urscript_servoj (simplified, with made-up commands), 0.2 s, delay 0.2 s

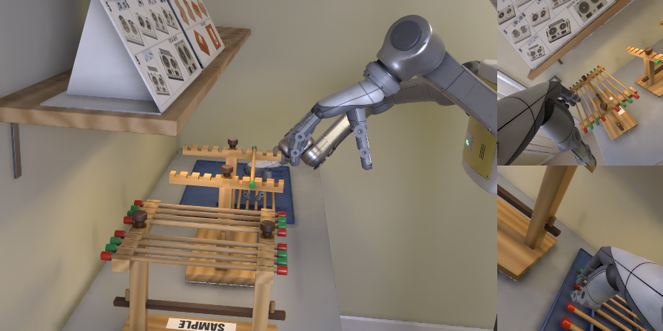R joints 45 65 -77 100 19 -41 80, 675 -340 80, 9 0 -100, 100 3 9, 4, tips 16 36 134, 17 66 135, 7 47 80, -11 43 71. L joints 22 86 8 130 80 -89 46, 518 430 461, 0 0 -100, -100 0 0, 104, tips 9 10 133, 25 -112 135, 6 -113 135, -11 -113 131. Torso joints 891. Base. Camera 615 1404 755, 4 -95 -31, -100 -7 6
right: servoj([0.7918, 1.1336, -1.3471, 1.7483, 0.3384, -0.7216, 1.3933])
right: rq_move(244)
right: set_thumb([0.016, 0.036, 0.134])
right: set_index([0.017, 0.066, 0.135])
right: set_middle([0.007, 0.047, 0.080])
right: set_ring([-0.011, 0.043, 0.071])
left: servoj([0.3868, 1.4963, 0.1390, 2.2752, 1.3890, -1.5458, 0.7970])
left: rq_move(0)
left: set_thumb([0.009, 0.010, 0.133])
left: set_index([0.025, -0.112, 0.135])
left: set_middle([0.006, -0.113, 0.135])
left: set_ring([-0.011, -0.113, 0.131])
set_torso([0.891])
set_base([0.000, 0.000, 0.0000])

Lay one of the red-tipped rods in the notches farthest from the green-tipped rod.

right: servoj([0.7349, 1.1867, -1.3216, 1.7460, 0.3032, -0.6569, 1.3941])
right: rq_move(245)
right: set_thumb([0.016, 0.035, 0.134])
set_base([0.000, 0.000, -0.0001])
